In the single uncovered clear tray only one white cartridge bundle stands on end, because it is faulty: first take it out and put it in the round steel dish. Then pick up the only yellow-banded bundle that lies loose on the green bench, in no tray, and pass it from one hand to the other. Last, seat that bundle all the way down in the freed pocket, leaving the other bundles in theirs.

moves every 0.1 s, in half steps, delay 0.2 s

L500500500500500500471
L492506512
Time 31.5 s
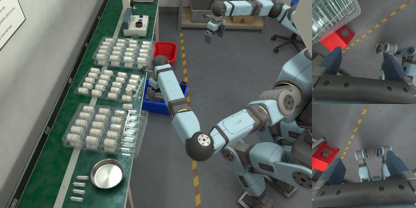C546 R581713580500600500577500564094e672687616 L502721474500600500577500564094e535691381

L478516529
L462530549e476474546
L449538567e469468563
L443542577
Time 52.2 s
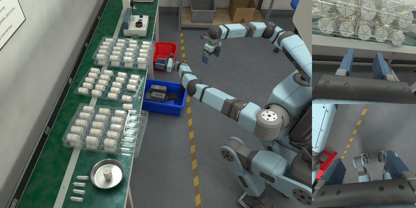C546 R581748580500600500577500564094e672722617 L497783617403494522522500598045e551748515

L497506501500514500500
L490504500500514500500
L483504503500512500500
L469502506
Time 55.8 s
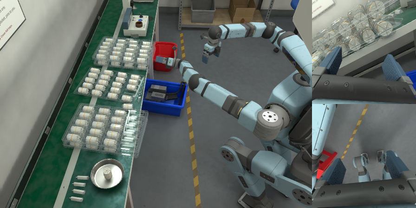C546 R581748580500600500577500564094e672722616 L499777621404491525513565575094e554741518

L498488492468490512500
L502486494467490513500
L502488494467490513500e502500501
L500488493467492513500e495502497
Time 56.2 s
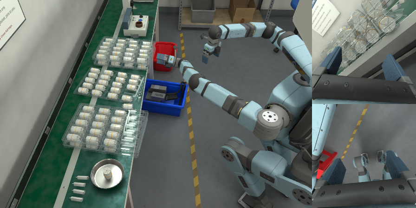C546 R581748580500600500577500564094e672722616 L499775619403487520501583556094e554741518

L498488492468490512500e496500495
L500484493468490512500e501492503
L502486494467492513500e497496498
L502488494468492515500e496500495
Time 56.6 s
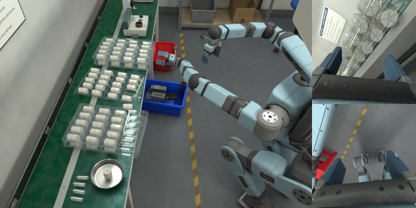C546 R581748580500600500577500564094e672722616 L499772618403483517489594532094e554741518

L499492494470492511500e497502501
L488490499477494509500
L474492502487496505500
L468498505
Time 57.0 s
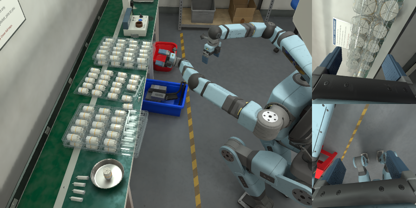C546 R581748580500600500577500564094e672722616 L499769617404478516479597508094e553740518

L467500506
L476494503500500500500
L487486501
L497484501
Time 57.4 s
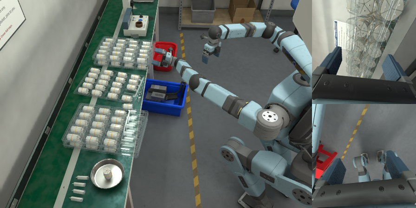C546 R581748580500600500577500564094e672722616 L492768618404477516477597504094e555742519

L503484499
L509486497
L517490497
L511496498
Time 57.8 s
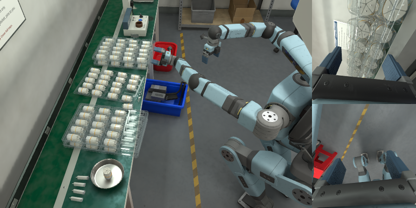C546 R581748580500600500577500564094e672722616 L491766618404477516477597504094e554741519

hold
hold
hold
L500506500499498497500
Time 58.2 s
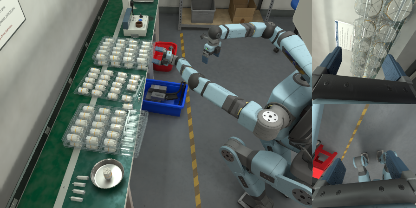C546 R581748580500600500577500564094e672722616 L493765617404477516477597504094e553740518

L499512502498498492500
L499514502500498490500
L496512499498498492500
L487510501499500494500
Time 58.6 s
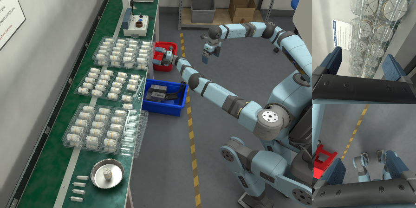C546 R581748580500600500577500564094e672722616 L493767617403481515481598503094e553740518

L479504503499500497500
L475502505
L478500504
L487500501
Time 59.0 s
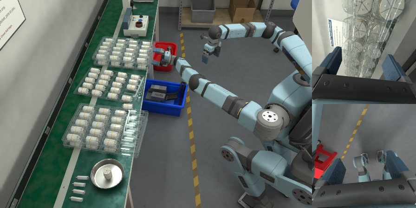C546 R581748580500600500577500564094e672722616 L490768618402484514484599502094e554742519

hold
hold
L500500500500500500474
hold
hold
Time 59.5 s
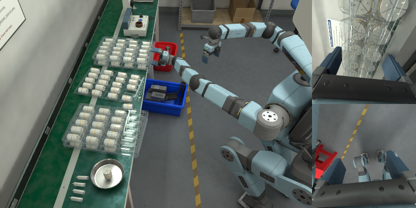C546 R581748580500600500577500564094e672722616 L487768618402484514484599502094e555744520

hold
hold
hold
hold
hold
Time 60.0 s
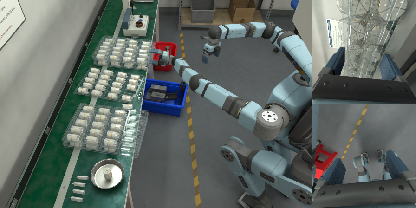C546 R581748580500600500577500564094e672722616 L487769618402485514485599502080e555744519

hold
hold
hold
hold
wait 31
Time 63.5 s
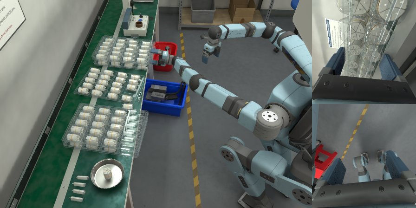C546 R581748580500600500577500564094e672722616 L487769618402486514486599502079e555743519

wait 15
L513496499
L524496497
L531496497
L531496494e492484497
L531496494
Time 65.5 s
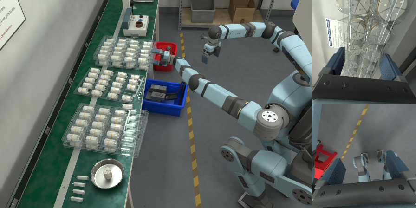C546 R581748580500600500577500564094e672722616 L490769618402486514486599502079e554742519

L529496496
L527494496
L525494495
L516494499
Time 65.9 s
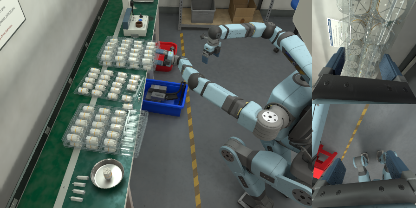C546 R581748580500600500577500564094e672722616 L497769617402486514486599502079e553739518

L506494499
hold
hold
hold
hold
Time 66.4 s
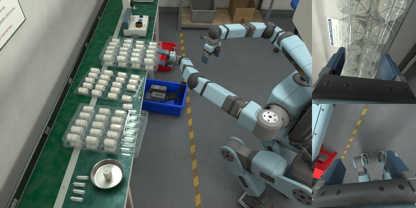C546 R581748580500600500577500564094e672722616 L499769616402486514486599502079e552738517

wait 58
L508496498
L517496497
L521496497
L518496498
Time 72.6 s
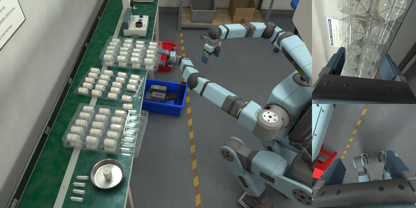C546 R581748580500600500577500564094e672722616 L500769616402486514487599502079e552738517

L511496498
hold
hold
hold
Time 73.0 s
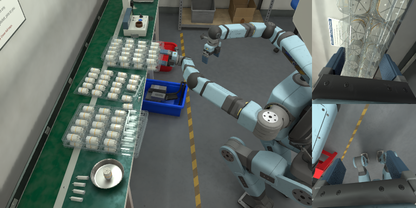C546 R581748580500600500577500564094e672722616 L503769616402486514486599502079e551737516

L500498500500500500500
hold
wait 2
L500500500500500500500
hold
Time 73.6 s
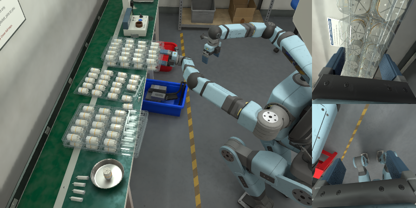C546 R581748580500600500577500564094e672722616 L503769616402487514487599502079e551737516

hold
hold
L500498500501500503515
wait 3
L500502500500500500500
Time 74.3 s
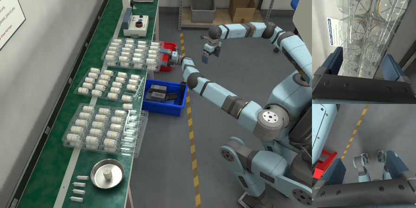C546 R581748580500600500577500564094e672722616 L503769616402487514487599502094e551737516

hold
L504500498
L525498495501500506500
L546496490
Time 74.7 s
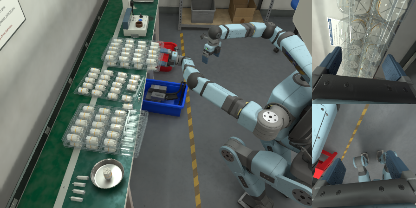C546 R581748580500600500577500564094e672722616 L503769616402487514487599502094e551737516

L546490468500500493500
L531480444496500481500
L509468424496498471500e439442429
L492464412497498466500
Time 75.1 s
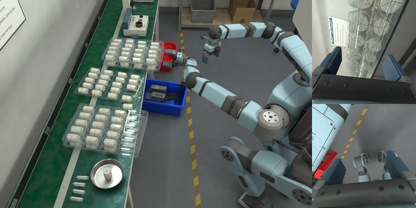C546 R581748580500600500577500564094e672722616 L511767610402490514490599502094e548734514

L481460407496498463500
L478462405496498463500
L478464408496498463500e449466397
L477466409495498461500e458466399
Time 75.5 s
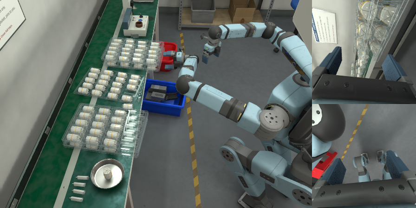C546 R581748580500600500577500564094e672722616 L510760591402515514515599498094e534723495

L474470410495498461500
L469478411494498462500
L462486414496498463500
L458492416496498463500
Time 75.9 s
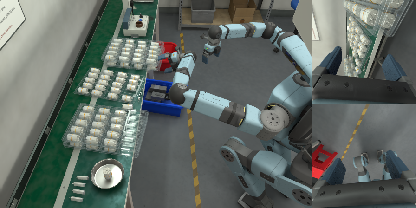C546 R581748580500600500577500564094e672722616 L505753571410543512543590495094e525717473

L453494420494498462500e485500412
L452498421494498462500e490500416
L449504422496498463500e493508422
L447508422496498463500e495512429
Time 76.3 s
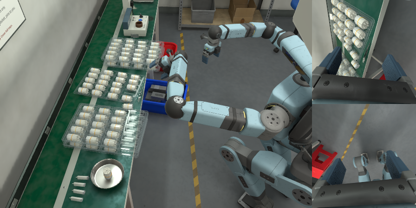C546 R581748580500600500577500564094e672722616 L496751553426567509566574493094e520717452

L444512426496500463500e498512436
L443512427496500463500
L439516427494498462500
L436518427494498462500
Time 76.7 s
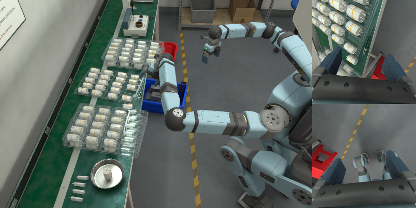C546 R581748580500600500577500564094e672722616 L484753536448585506585553491094e519719435

L438520428496498463500
L436520430495498465500e502510479
L435522432495498465500e501508491
L436522437497500466500e499508504
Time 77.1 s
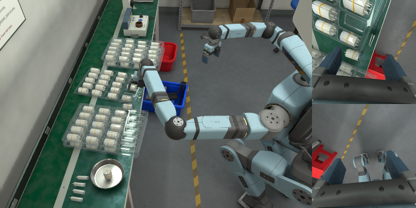C546 R581748580500600500577500564094e672722616 L470757520474597502596526491094e519723427

L448518448496500473500e498508511
L464512464497500483500e497506512
L482506480498500492500e498498511
Le499496504
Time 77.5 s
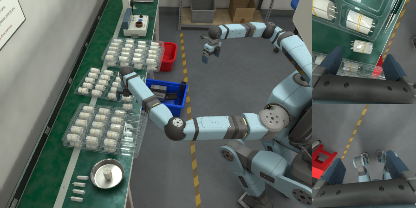C546 R581748580500600500577500564094e672722616 L457762507497600500600503491094e519725427

hold
hold
L500516500500498500488
L499530502
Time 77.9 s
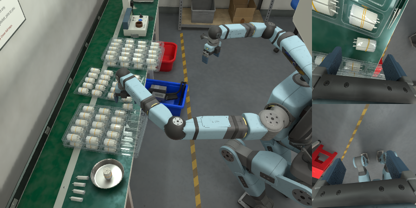C546 R581748580500600500577500564094e672722616 L456762506500600499600500490094e519725428

L500538500
L500538500
L500534500
L500526500
